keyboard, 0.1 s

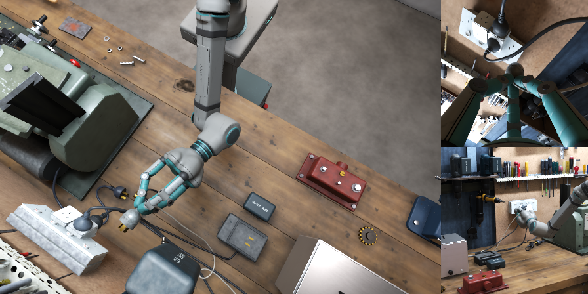R -182 615 26, -68 -13 -73, 73 -2 -68, 1, tips 0 -12 180, 5 7 180, -10 3 179. Camera 867, 0 96 27, 100 0 0

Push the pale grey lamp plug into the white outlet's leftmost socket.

> a3 r1 s2 i2 j2 x1
